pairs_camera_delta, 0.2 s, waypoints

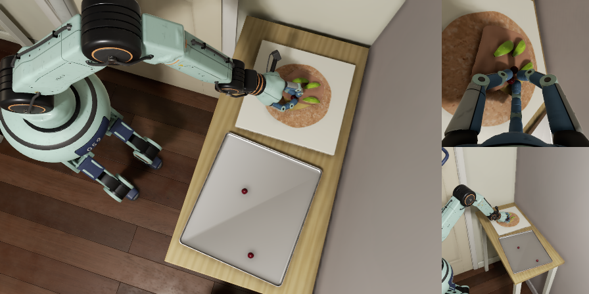R 216 -152 1072, 77 10 63, 38 72 -58, 11, tips 0 -14 147, 10 6 145, -12 9 147. Base. Camera 1036, 0 -25 -97

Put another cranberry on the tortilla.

position x=+2 y=-2 z=-19 grip=+23 thumb thumb_x=+0 thumb_y=-11 thumb_z=+0 index index_x=+12 index_y=+6 index_z=+2 middle middle_x=-10 middle_y=+3 middle_z=+0 | base forward=+0 left=+0 turn_left=+0.0
